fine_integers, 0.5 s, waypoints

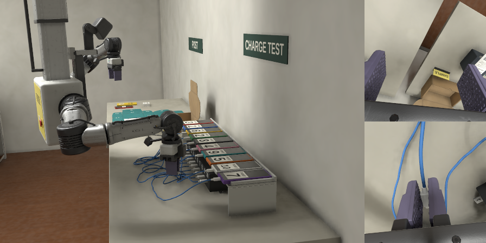R 270 -691 114, 0 0 -100, 71 70 0, 12. L 330 207 347, 0 0 -100, 0 100 0, 94. Base. Camera -262 -1971 613, 40 89 -23, 91 -42 -3
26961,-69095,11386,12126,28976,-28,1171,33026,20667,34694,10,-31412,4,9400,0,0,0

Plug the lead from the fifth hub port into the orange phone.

35087,-68998,12909,4112,31115,-97,0,33026,20675,34725,6,-31415,2,9400,-1,0,1
